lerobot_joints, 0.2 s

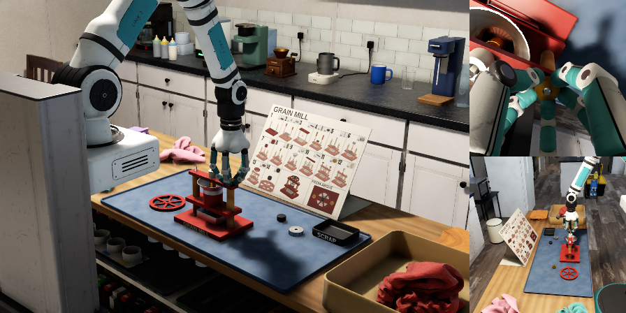R joints 4 35 118 0 26 120, 509 -28 175, 0 0 -100, -55 -84 0, 22, tips 0 -19 146, 17 -5 146, 11 15 146, -11 15 146, -18 -7 146. Torso joints 880. Base. Camera -710 -1021 804, 73 59 -34, 63 -78 0
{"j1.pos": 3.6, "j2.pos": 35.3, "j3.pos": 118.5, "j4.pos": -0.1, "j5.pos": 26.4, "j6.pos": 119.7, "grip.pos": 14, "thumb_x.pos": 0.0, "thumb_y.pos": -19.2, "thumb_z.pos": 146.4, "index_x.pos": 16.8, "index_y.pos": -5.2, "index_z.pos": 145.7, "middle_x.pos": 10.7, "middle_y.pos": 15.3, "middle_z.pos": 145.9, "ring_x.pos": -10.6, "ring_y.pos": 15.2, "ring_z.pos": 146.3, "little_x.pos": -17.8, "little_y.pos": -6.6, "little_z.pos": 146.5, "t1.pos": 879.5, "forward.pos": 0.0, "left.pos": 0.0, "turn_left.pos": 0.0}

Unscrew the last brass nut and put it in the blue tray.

{"j1.pos": 3.8, "j2.pos": 35.1, "j3.pos": 118.8, "j4.pos": 0.5, "j5.pos": 26.0, "j6.pos": 92.0, "grip.pos": 4, "thumb_x.pos": 0.0, "thumb_y.pos": -6.3, "thumb_z.pos": 139.5, "index_x.pos": 0.3, "index_y.pos": 0.1, "index_z.pos": 136.2, "middle_x.pos": -0.3, "middle_y.pos": -0.7, "middle_z.pos": 135.9, "ring_x.pos": 0.4, "ring_y.pos": -1.8, "ring_z.pos": 135.3, "little_x.pos": 1.2, "little_y.pos": 1.4, "little_z.pos": 135.5, "t1.pos": 879.6, "forward.pos": 0.0, "left.pos": 0.0, "turn_left.pos": 0.0}
